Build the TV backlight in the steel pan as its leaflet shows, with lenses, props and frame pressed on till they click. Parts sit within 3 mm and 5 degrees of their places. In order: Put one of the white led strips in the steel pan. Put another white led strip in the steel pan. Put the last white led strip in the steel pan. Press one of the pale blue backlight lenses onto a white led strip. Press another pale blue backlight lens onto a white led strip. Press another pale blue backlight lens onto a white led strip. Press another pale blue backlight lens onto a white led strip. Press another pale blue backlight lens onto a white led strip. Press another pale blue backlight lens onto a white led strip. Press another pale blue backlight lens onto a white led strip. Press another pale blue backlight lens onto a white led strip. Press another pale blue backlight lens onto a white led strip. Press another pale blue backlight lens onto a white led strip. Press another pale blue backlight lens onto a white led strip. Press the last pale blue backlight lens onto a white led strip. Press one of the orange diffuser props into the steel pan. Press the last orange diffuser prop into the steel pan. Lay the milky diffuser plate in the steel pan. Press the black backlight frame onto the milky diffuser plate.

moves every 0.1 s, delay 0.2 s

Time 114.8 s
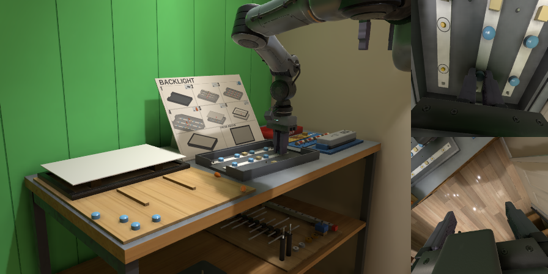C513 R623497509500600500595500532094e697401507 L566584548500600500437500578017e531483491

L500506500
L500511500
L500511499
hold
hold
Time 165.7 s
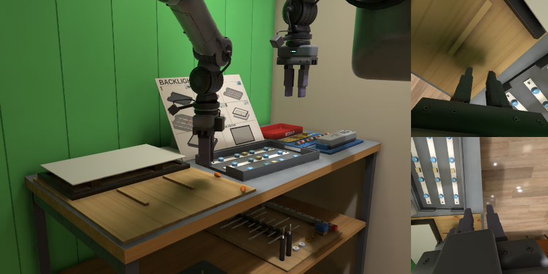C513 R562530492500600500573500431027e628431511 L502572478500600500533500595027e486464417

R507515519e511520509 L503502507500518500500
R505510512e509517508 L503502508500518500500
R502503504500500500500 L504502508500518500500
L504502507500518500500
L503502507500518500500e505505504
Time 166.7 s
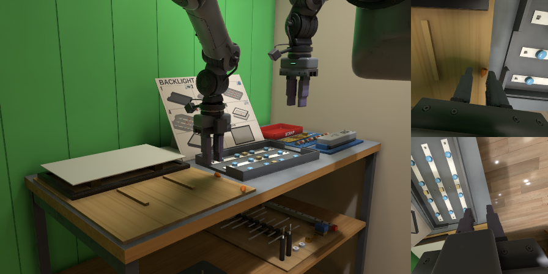C513 R566536500500600500563500422027e632438515 L506574487500600500584500554027e495468423

L501502503
hold
hold
L500508499500501500500e498512498
L500515499500503500500e499519498
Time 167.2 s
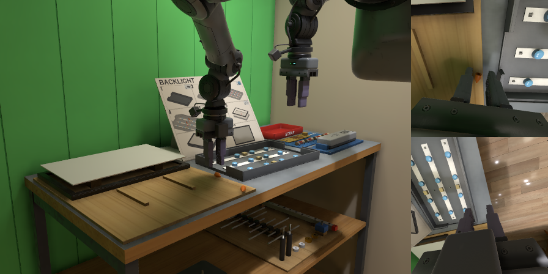C513 R566536500500600500563500422027e632438515 L507577489500600500586500551027e498470425

L500517499e502516501
L500514501e504511501
L500509500
hold
hold
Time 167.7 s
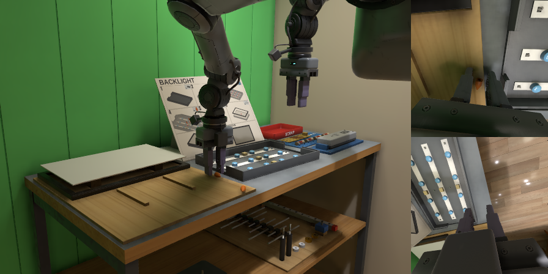C513 R566536500500600500563500422027e632438515 L507584489500600500587500549027e498477425

L500500500500500500473
hold
hold
hold
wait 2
R498500499 L500499500
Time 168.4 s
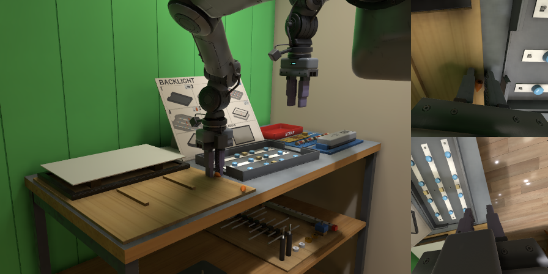C513 R566536500500600500563500422027e632438515 L507584489500600500587500549012e498477425

R489499495 L500492501501498499500
R481499492 L500486501502497497500
R485499494 L499490500e490499494
L501497500500499499500e496507497
R500500500500500500497 Le498511497
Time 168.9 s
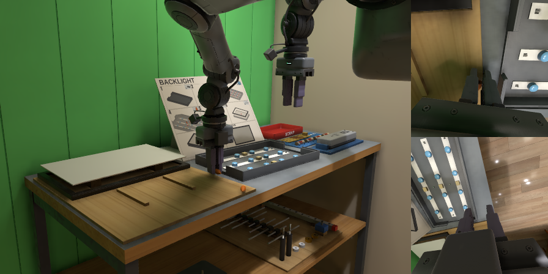C513 R560536498500600500563500422027e626437514 L507580489503600502586497551012e495475423

R484499494 L502497501501496496500
R464497486 L501493501503490491500
R453496482e453493490 L500490500504488488500
R451497481e451494486 L503491500504488486500e477509480
R452499480e453499485 L504491501503488486500
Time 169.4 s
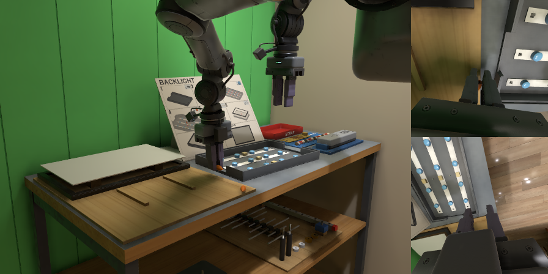C513 R550535494500600500563500422024e612436512 L508578489511599505580488559012e488479418

R453502480e455503483 L503491501503488486500
R460503483 L504490501502488486500
R471505487 L504490500501488486500
R485504493 L505490501501489486500
R495501498 L505490500501489486500
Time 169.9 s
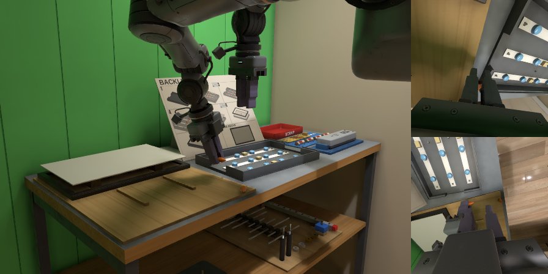C513 R525536484501600500563500422024e589437503 L510573490535593515558466574012e478484408

L505490500500489485500
L505490499499490485500
L505490499499491485500
R500500500 L506490499499491484500
L506490498498491484500
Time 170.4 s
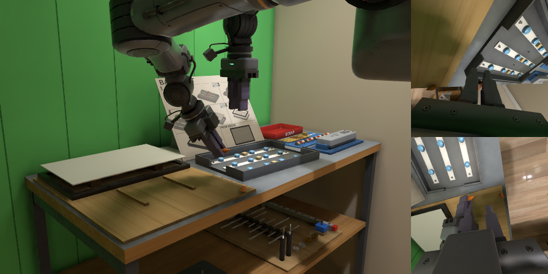C513 R523536483500600500563500422024e588437503 L513567490555580524530454584012e473490400

L505490498497491484500
L505490499497491484500
L505490498497492484500
L506490497497493484500
L506490497496493484500
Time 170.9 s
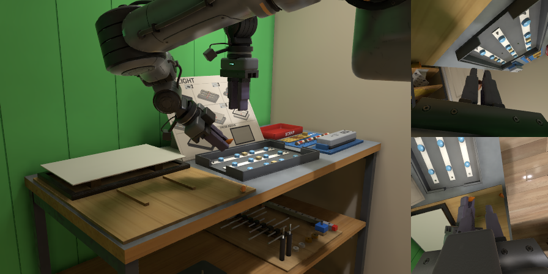C513 R523536483500600500563500422024e588438503 L515562489572562531501454589012e471498393

L506490498495494483500
L506491498496495483500
L506491497496495483500
L506491496495495483500
L506490496494496483500
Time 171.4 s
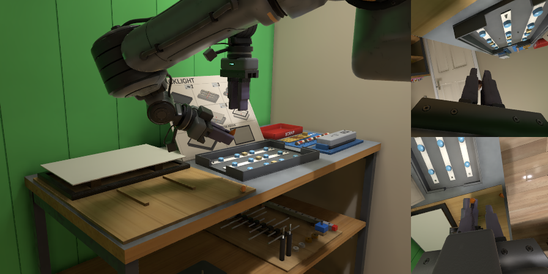C513 R523536483500600500563500422024e588438503 L519556487584540536477465591012e472506388

L506490496494497483500
L506491497495497483500
L506491496495498483500
L506491496494499483500
L505491496494499483500
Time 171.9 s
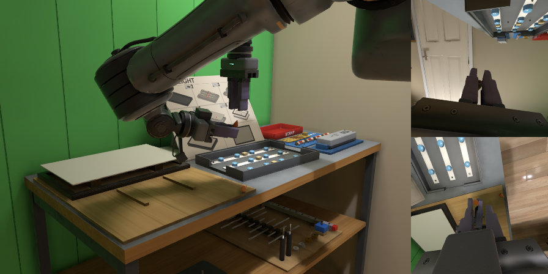C513 R523536483500600500563500422024e588438503 L522551485590516540462486592012e475514385

L503494497497499489500
L501498499499500496500
hold
L500499501500500500500
hold
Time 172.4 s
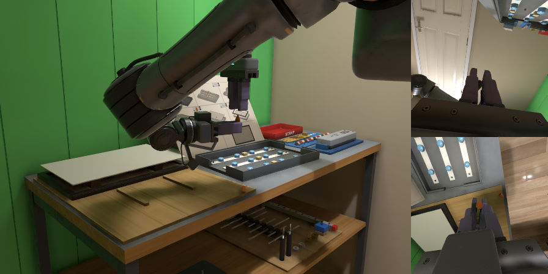C513 R523536483500600500563500422024e588438503 L524548484592500540460500592012e477518384

hold
R499506500
R499513501
R499516500
R499516500
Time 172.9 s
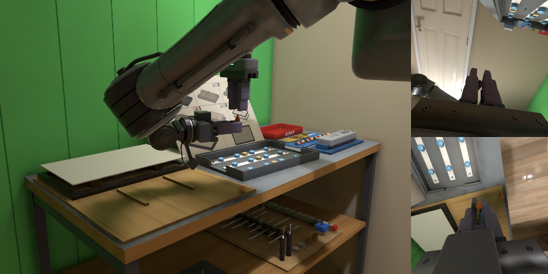C513 R522538483500600500563500422024e587439503 L524547484592500540460500592012e477518384

R500511501
hold
R500500500
R500500500500500500476
hold
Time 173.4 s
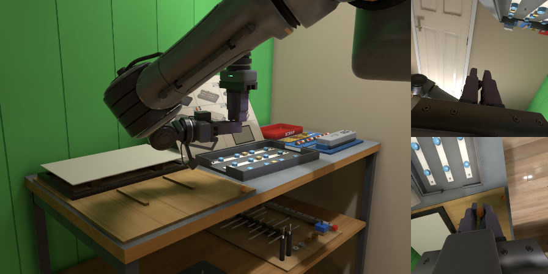C513 R522544483500600500563500422024e586442504 L524547484592500540460500592012e477518384

R500500500
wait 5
L501501500500500500512
hold
hold
hold
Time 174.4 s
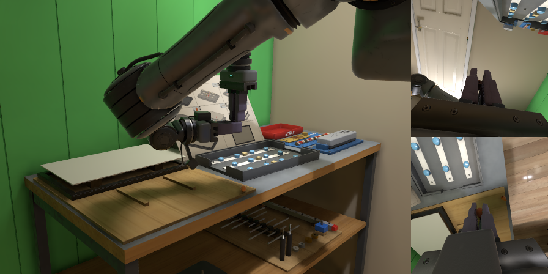C513 R522544483501600500563500422012e586442504 L524548484592500540460500592012e478518384

L500500500
hold
R503500503 L497500499
R512500510 L492501496
R519502520 L485502493
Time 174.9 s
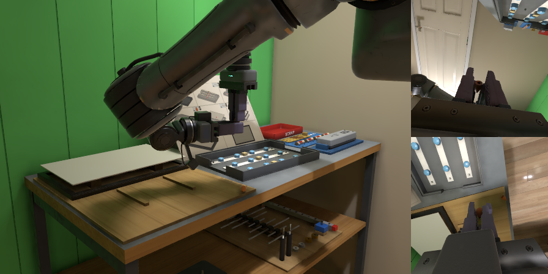C513 R523544484500600500563500422012e586442504 L523548484592500540460500592024e477518384

R520510533 L476503489
R517517543 L476504488
R513521547 L491507489497500502500
R511522548 L506510492494500504503
R510523547e512524512 L509510494490500507500
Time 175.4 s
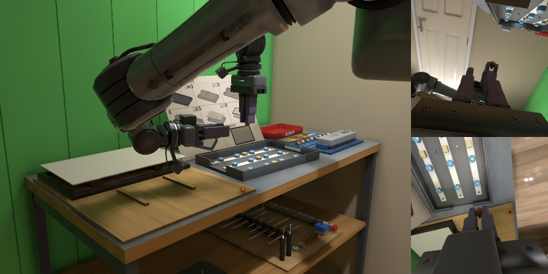C513 R532550503500600500563500422012e597446511 L514550478591502540460501591024e474515382

R509523547e511525511 L506509496486499509500
R509525548e508523508 L504508497485498510500
R509527545e506528507 L505509496486498510500
R508533540 L505509495486498510500
R506535531e497530502 L504509495486497510500
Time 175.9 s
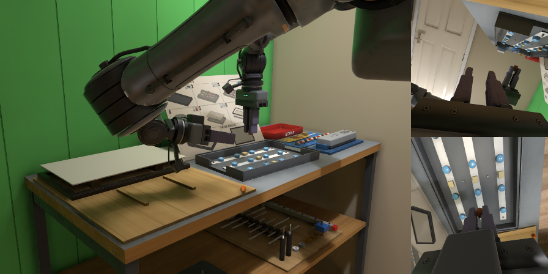C513 R538564529500600500563500422012e602459516 L518555476588527539456516588027e472516377

R502532517e496528500 L503508496486496510500
R501525506e496518499 L504508496486496510500
R500512501 L504508495486496510500
R500503500 L503508495487495510500
L503507496487494510500
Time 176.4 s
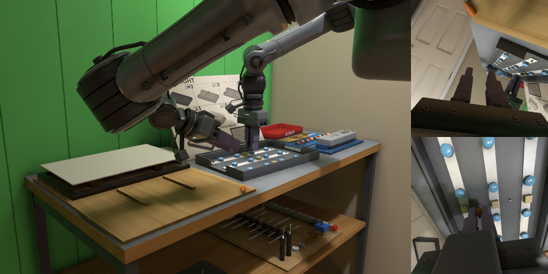C513 R540579537501600500563500422012e600471516 L520560473578553534445529579027e471514376

L504508495487494511500
L504507495487494511500e498490509
L503507495488494511500e496485511
L502507496488493511500e496482513
L503508495488493511500e497482515
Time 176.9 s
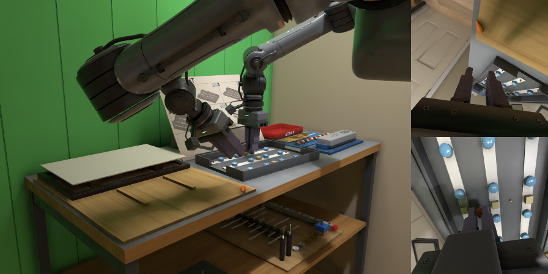C513 R540578538500600500563500422012e600471516 L522564470560575527430533564027e470509379

L503507495489493511500e499484516
L503507495489492512500e501485517
L502507494490492512500e503484520
L502507495490492512500e504482521
L502506495490491512500e506481524
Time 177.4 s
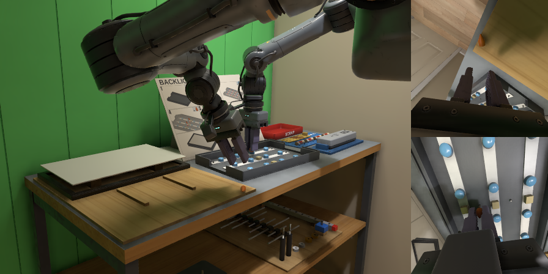C513 R540578537500600500563500422012e600471516 L523568468539591517415527545027e469500389

L502506495491491513500e508480525
L502506495492491513500e510479526
L502506495492491513500e513480527
L501506495492491513500e516482527
L502508495494492511500e516483524
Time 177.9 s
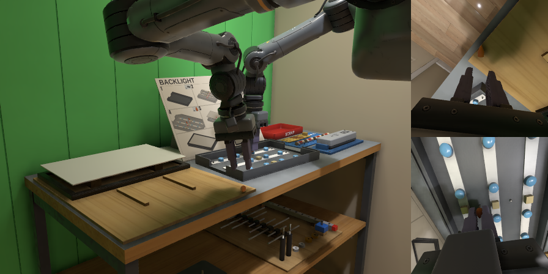C513 R540579537500600500563500422012e600471516 L524572465513599506404511526027e475489402

L503512496496495508500e514487519
L503513496498497504500e509494511
L502507498e504497505
hold
L500500500
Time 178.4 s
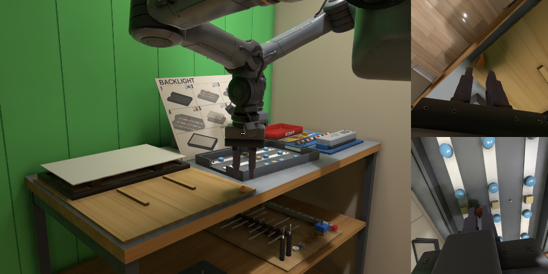C513 R540578537500600500563500422012e600471516 L525577463500600500401500517027e481484411

hold
hold
R500505500
R500510500
R500512499
R500510500
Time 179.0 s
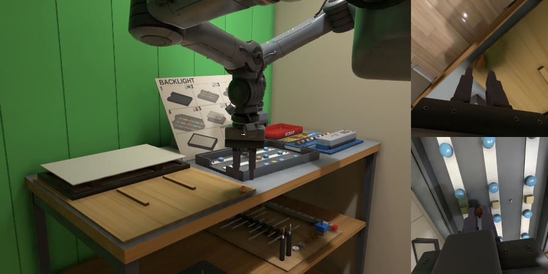C513 R540580537500600500563500422012e599472516 L525577463500600500401500517027e481484411

R500508500
R500506500
hold
hold
R500507500
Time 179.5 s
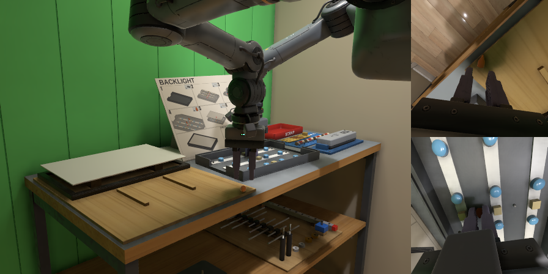C513 R540584537500600500563500422012e598474515 L525577463500600500401500517027e481484411

R500512500
R500512500
hold
hold
R500506500 L500506499e503498504
R500501500 L500513499e504496505
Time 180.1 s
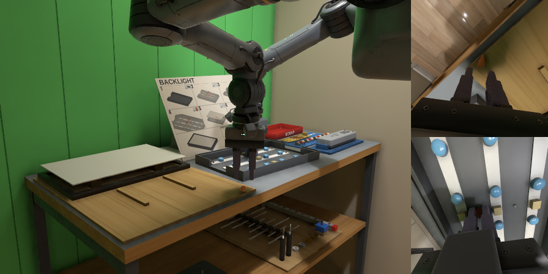C513 R540584537501600500563499422012e598475515 L526577463500600500401500517027e481484411

R500500500500500501500 L500516500e504500504
L500515500500500500500
L500509500
hold
hold
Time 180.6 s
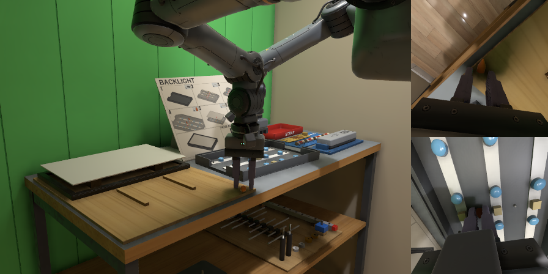C513 R540584537500600500563500422012e598474515 L526584463500600500401500517027e482485412

R500500500500500500510 L499500500500500500473
R500500500500500500509
L500500500
hold
hold
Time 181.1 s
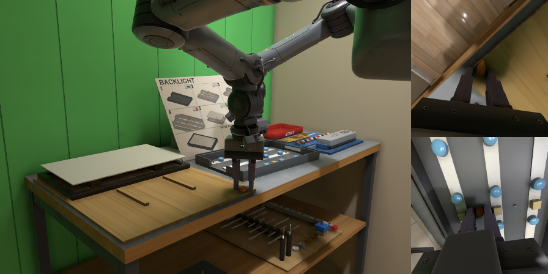C513 R540584537500600500563500422022e598474515 L525584463500600500401500517013e482484412

hold
R500498500 L500499500
R500489500 L500493500501502500500
R499477498 L500486501502505500500
R497464492 L500487502504510499500
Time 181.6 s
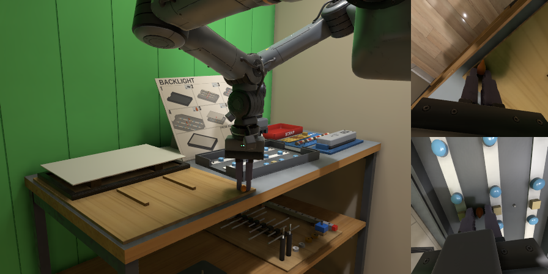C513 R540582537500600500563500422021e599473516 L526583463500600500402500518012e482484412

R496458484500500500503 L501492502506515497500
R493459474 L501495501508517497500
R492462467 L500495502508517498500
R491466463 L501495502508516499500
R490468461 L501494502508516499500
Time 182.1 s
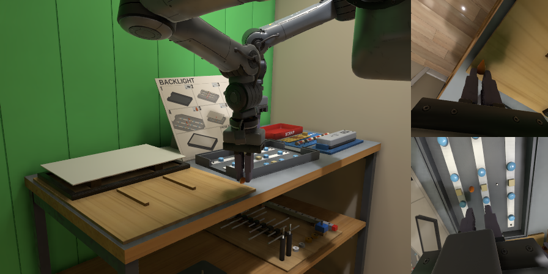C513 R536561526500600500563501422024e603460517 L526578464505599511410500544012e476480406

R489469460 L501494501508517499500
R489469460 L500494502509517500500e490492488
R489470460e488474489 L500494503509516501500
R488472459e486472487 L501494503509516501500
R487476458e483476485 L500494502509516501500
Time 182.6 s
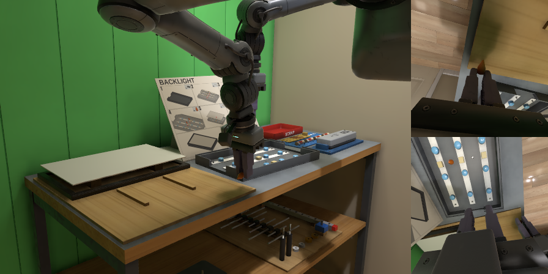C513 R530544504500600501563501422024e600450513 L526575465512596525428491569012e471477400

R486482457e480479483 L500494502509516501500
R487492464e480488485 L500494503510515502500
R489500474 L501494503510515502500
R494502486 L501495503510515503500
L500495503510515503500
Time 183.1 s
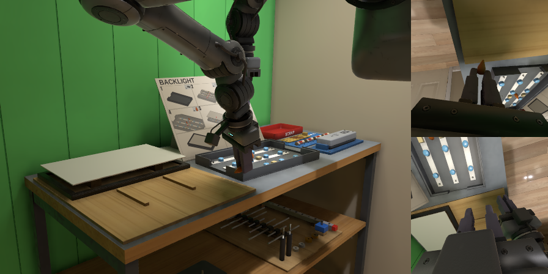C513 R523536484500600501563500422024e589441505 L526571467518591537452475584012e466476393

R500500500 L500494504510515504500
L500494504511515504500
L500494503511514504500
L500494503511514505500
L500494504511514506500
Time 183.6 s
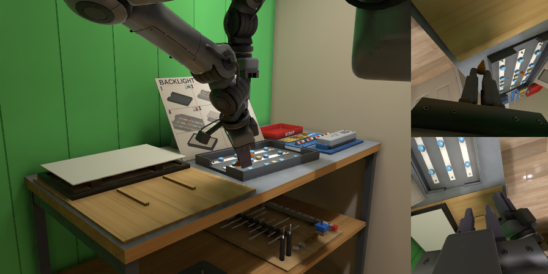C513 R523536483500600500563500422024e589441505 L526568468524584549480455587012e462476386

L500494504511513506500e497498492
L499494504512513506500e497499491
L499494504512513506500
L500494504512513506500
L500494504512512507500
